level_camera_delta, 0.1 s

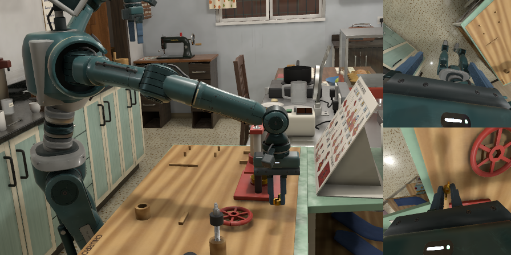R 188 508 1095, 1 100 -1, -99 1 16, 17. L -219 148 1811, 0 100 0, 36 0 -93, 110. Base. Camera 1442, -2 27 96, 100 6 0

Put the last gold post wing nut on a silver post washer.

R501453503500498501492 L500500500
